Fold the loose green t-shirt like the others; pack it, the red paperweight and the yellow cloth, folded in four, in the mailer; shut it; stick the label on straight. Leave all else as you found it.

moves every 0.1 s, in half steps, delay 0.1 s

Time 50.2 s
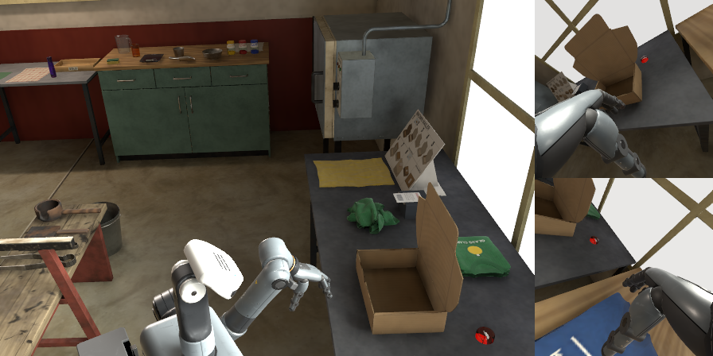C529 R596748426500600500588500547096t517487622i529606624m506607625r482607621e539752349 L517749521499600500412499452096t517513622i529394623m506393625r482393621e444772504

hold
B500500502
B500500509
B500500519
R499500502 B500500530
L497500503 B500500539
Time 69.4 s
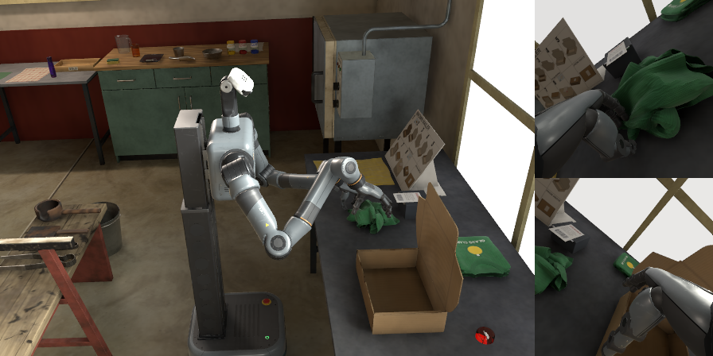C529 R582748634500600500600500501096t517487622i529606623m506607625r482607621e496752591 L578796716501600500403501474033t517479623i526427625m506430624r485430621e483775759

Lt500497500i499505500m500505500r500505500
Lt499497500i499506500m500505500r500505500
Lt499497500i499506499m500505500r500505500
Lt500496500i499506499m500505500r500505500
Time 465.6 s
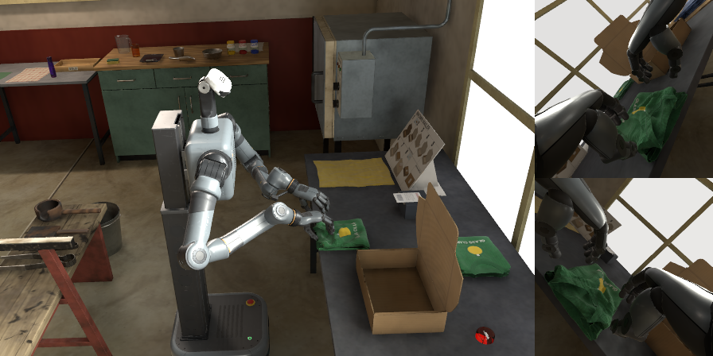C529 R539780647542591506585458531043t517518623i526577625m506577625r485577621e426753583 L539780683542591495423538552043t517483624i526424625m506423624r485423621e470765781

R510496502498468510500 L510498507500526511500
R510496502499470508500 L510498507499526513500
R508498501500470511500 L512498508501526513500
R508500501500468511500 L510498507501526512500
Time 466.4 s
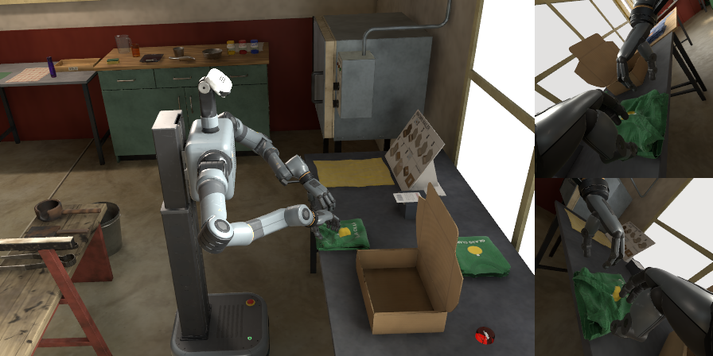C529 R543780648524596517568471567043t517517623i526577625m506577625r485577621e448722566 L543780685522596482442528577044t517483624i526423625m506423624r485423621e479750792

R511500496498474510500 L509502504501524512500
R511502496497474507500 L511502505502524510500
R509504500498470505500 L509502504503524508500
R510504502496468505500 L509508504504524506500
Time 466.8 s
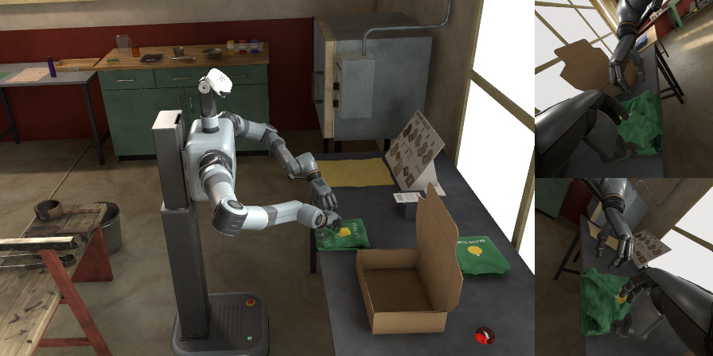C529 R545781647514597519552476582043t517517623i526577625m506577625r485577621e462705567 L545781685511597480457523587044t517483624i526423625m506423624r485423621e488737796

R508506506494468504500 L510508502507526503500
R508508506492468503500e531524509 L510510502508526501500
R507508503492468503500e534524513 L509508500507524503500
R508508501492468503500e535528515 L508510501507524503500
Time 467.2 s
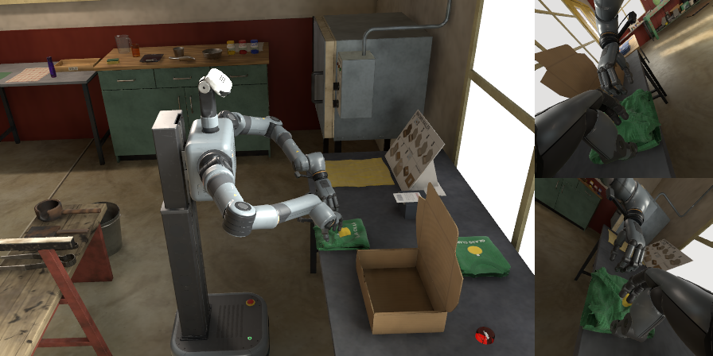C529 R547782648508598517534481592043t517517623i526577625m506577625r485577621e467709569 L546782686507598483472518594044t517483624i526423625m506423624r485423621e493730794

R510510502495468502500e533526515 L508510501508526501500
R509510504495468502500e536528518 L508510501508526501500
R509510504493470501500 L509510500507524503500
R508508501493476501500 L509508500505520502500
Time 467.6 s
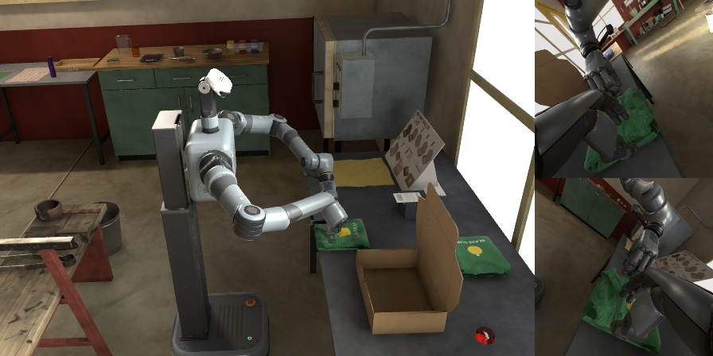C529 R548785648502599514512486598043t517517623i526577625m506577625r485577621e474715572 L548784686502599488490513599044t517483624i526423625m506423624r485423621e498726790

R504506500495480502500 L504506500504516502500
R502502501497488501500 L502502501
hold
hold
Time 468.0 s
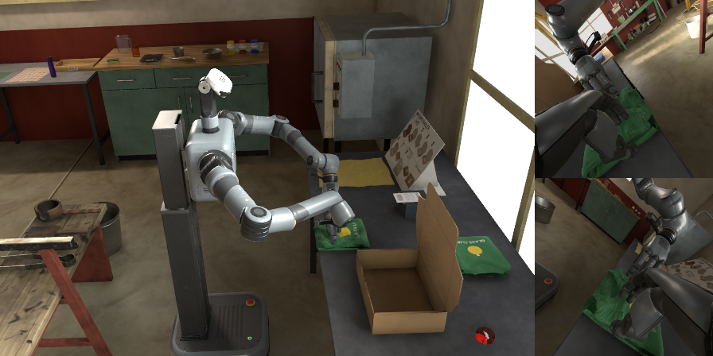C529 R549786648500599511499489599043t517517623i526577625m506577625r485577621e479718575 L549786686500599490499510599044t517483624i526423625m506423624r485423621e501726787

R500500500
L500500500500502500500
R500506500 L498506499
R499512497 L499510497
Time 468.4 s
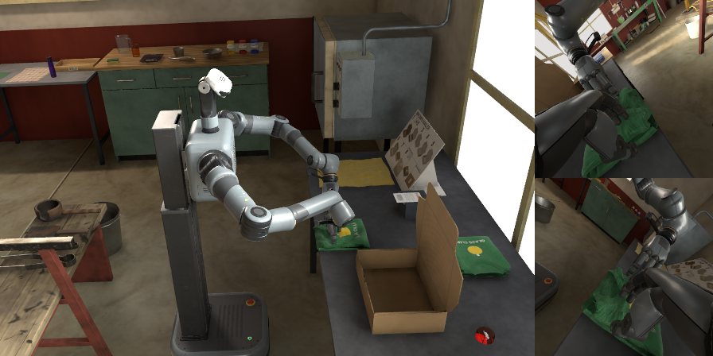C529 R549786648500599511499489599043t517517623i526577625m506577625r485577621e479718575 L549786686500599490500510599044t517483624i526423625m506423624r485423621e501726787

R499518497 L500518496
R500524496 L500524496
R500528496 L498528495
R499528497 L500528496
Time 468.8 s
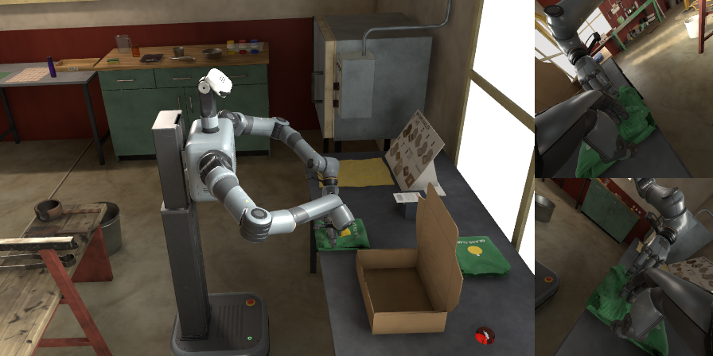C529 R549790648500599511500489599043t517517623i526577625m506577625r485577621e479720575 L549790685500599490500510599044t517483624i526423625m506423624r485423621e501728786

R499522497500502500500 L499524497e502504495
R499516497 L499516497
R501508498 L501508498
R500504500
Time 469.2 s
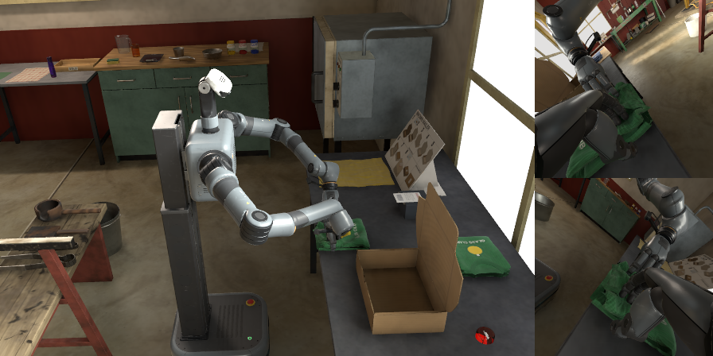C529 R549795647500599511500489599043t517517623i526577625m506577625r485577621e479722576 L549794684500599490500510599043t517483624i526423625m506423624r485423621e501729784

hold
hold
hold
R500502500 L500502500
R500504500 L500506500
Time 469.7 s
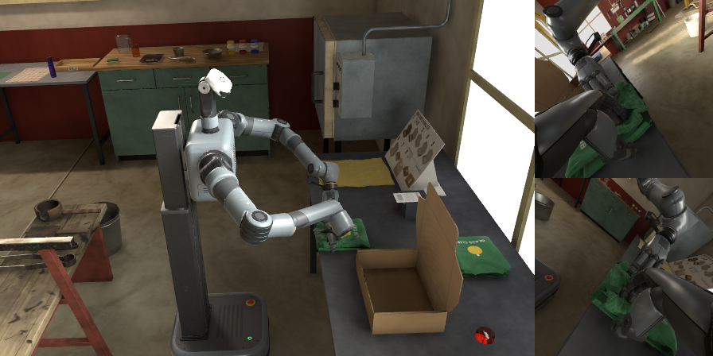C529 R549795647500599511500489599043t517517623i526577625m506577625r485577621e479722576 L549795684500599490500510599043t517483624i526423625m506423624r485423621e501730784

R500504500
R500506500 L498504499i500500499m500499501
R500506500 L498504499
R500506500 L500506500
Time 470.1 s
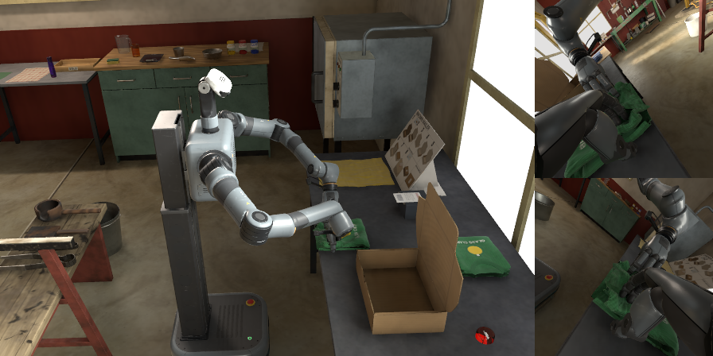C529 R549796647500599511500489599044t517517623i526577625m506577625r485577621e479723576 L549795684500599489500511599043t517483624i526424624m506423624r485423621e501730784

Li500499500
R500504500 L500506500
R502504501
R502506501 Li500500501
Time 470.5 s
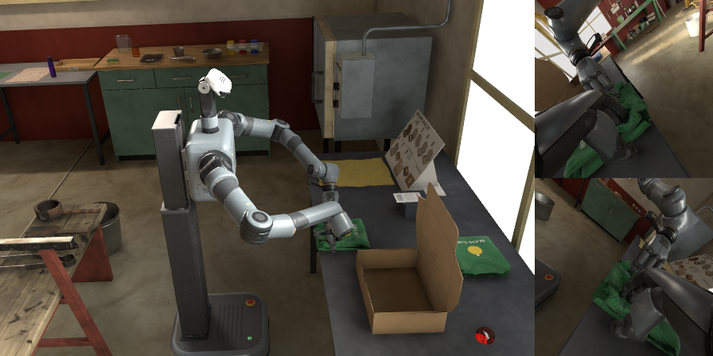C529 R549797647500599511500489599043t517517623i526577625m506577625r485577621e479723576 L549795684500599489500511599044t517483624i526423624m506424625r485423621e501730784

hold
hold
L500506500
Lm500498501
Rt500499500
Ri500499499
Rm500501500
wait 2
Ri500500501
Lr500500499
Li500500499m500498500
Rt499499501m500501501
Lr500500501
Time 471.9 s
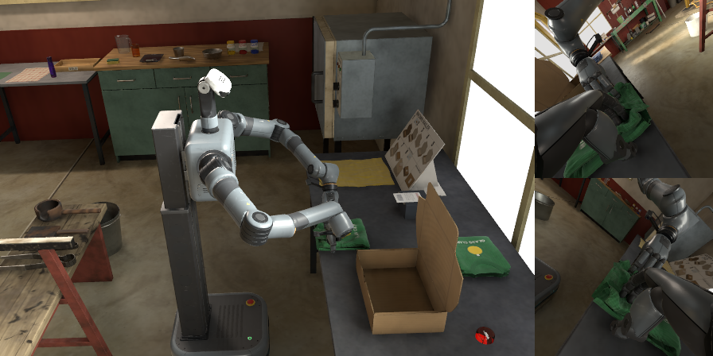C529 R549797647500599511500489599044t517517623i526577625m506577624r485577621e479724576 L549796684500599489500511599044t517483624i526423624m506423624r485423620e501730784

Lm500498501
hold
hold
Li500500501
hold
hold
Rt500498499m500501500 Lr500500499
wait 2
Lm500498502
